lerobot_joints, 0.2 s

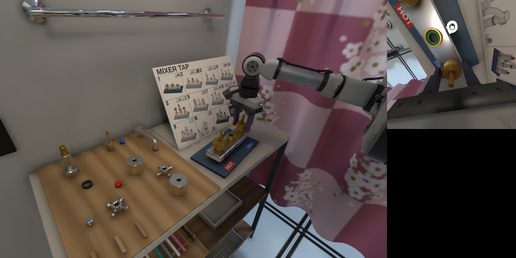R joints 79 79 -88 114 81 -97 121, 656 -162 81, -1 0 -100, 100 6 -1, 49. Torso joints 655. Base. Camera 232 351 451, 70 -49 -53, -54 -84 5
{"j1.pos": 78.6, "j2.pos": 78.9, "j3.pos": -87.6, "j4.pos": 114.3, "j5.pos": 81.3, "j6.pos": -97.0, "j7.pos": 121.5, "grip.pos": 45, "t1.pos": 655.5, "forward.pos": 0.0, "left.pos": 0.0, "turn_left.pos": 0.0}

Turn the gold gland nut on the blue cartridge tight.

{"j1.pos": 78.7, "j2.pos": 79.1, "j3.pos": -87.6, "j4.pos": 114.4, "j5.pos": 81.5, "j6.pos": -96.8, "j7.pos": 121.8, "grip.pos": 48, "t1.pos": 655.6, "forward.pos": 0.0, "left.pos": 0.0, "turn_left.pos": 0.0}
